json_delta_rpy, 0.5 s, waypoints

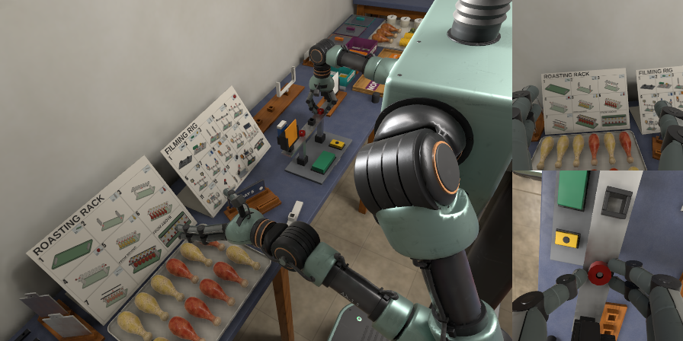R 494 -494 170, 0 0 -100, 98 20 0, 23, tips 0 -20 145, 12 20 147, -12 20 147. L 452 237 383, 98 -7 -18, -10 -99 -11, 126, tips 0 75 145, 12 -74 147, -12 -74 147. Base. Camera 36 589 1000, 43 -58 -69, -85 -51 -11

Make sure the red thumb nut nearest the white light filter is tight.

{"right": {"position": {"x": 0.3, "y": 0.1, "z": -2.3}, "rotation": {"roll": 0.2, "pitch": 0.5, "yaw": 0.5}, "grip": 0.00, "thumb": {"thumb_x": 0.0, "thumb_y": 37.7, "thumb_z": -23.0}, "index": {"index_x": 0.0, "index_y": -31.3, "index_z": -15.1}, "middle": {"middle_x": 0.0, "middle_y": -30.7, "middle_z": -15.2}}, "left": {"position": {"x": -0.1, "y": 0.2, "z": 0.0}, "rotation": {"roll": 0.0, "pitch": 0.0, "yaw": 0.1}}, "base": {"forward": 0.1, "left": 0.5, "turn_left": 0.0}}
